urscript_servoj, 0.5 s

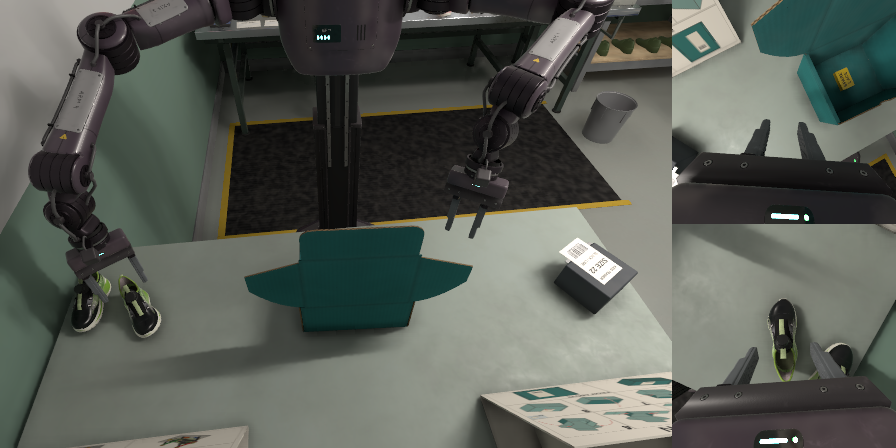R joints 80 59 -107 53 -53 19 58, 567 -505 97, 22 15 -96, 55 -83 0, 75. L joints 91 61 -101 107 -59 -9 104, 532 227 200, 32 -18 -93, -50 -87 0, 39. Torso joints 876. Base. Camera 1066 -61 839, -66 3 -75, 5 100 -1
servoj([1.3969, 1.0222, -1.8605, 0.9315, -0.9254, 0.3331, 1.0046]) # right
rq_move(82) # right
servoj([1.5870, 1.0561, -1.7612, 1.8632, -1.0287, -0.1486, 1.8150]) # left
rq_move(165) # left
set_torso([0.876])
set_base([0.000, 0.000, 0.0000])

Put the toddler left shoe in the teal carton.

servoj([1.2858, 0.9193, -1.8544, 0.7934, -0.8434, 0.3640, 1.0148]) # right
rq_move(98) # right
servoj([1.5871, 1.0580, -1.7611, 1.8651, -1.0284, -0.1488, 1.8150]) # left
set_base([0.000, 0.000, -0.0002])
